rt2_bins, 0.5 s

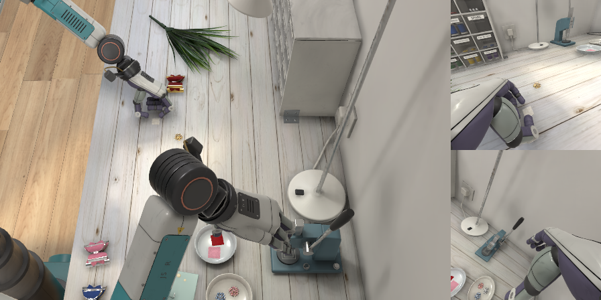R 613 -116 344, 0 0 -100, 100 0 0, 93, tips 15 -10 122, 21 103 119, 4 105 123, -13 105 119, -28 101 98. L 383 369 10, -1 -48 -88, -100 1 0, 11, tips 17 -27 104, 17 -69 105, 6 -36 87, -9 -31 78, -18 -32 71. Camera 546 -447 1091, 3 55 -83, 100 -1 3

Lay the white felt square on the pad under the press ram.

0 129 129 128 128 128 128 0 128 128 128 128 128 128 128 128 128 128 128 128 128 128 128 130 126 117 128 128 126 226 128 128 128 128 128 128 128 128 128 128 128 128 128 128 128
